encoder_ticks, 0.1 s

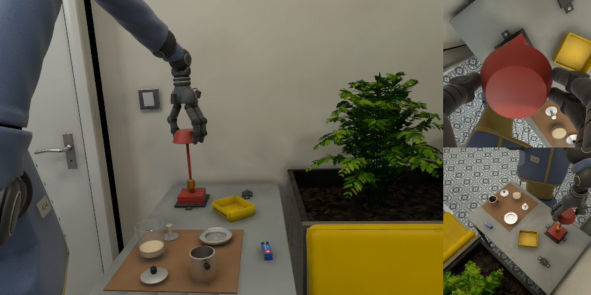R joints 163 -9 -137 103 -10 57 -81, 597 199 1069, 1 0 -100, 44 -90 0, 91, tips 0 -59 177, 15 55 178, -15 54 178. Torso joints 460. Base. Camera 297 -928 1279, 35 91 -22, 93 -37 -6
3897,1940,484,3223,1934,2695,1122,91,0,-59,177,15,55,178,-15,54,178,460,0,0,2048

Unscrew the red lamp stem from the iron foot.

3922,1913,437,3227,2044,2690,864,76,0,-36,175,15,36,177,-15,35,176,460,0,0,2048
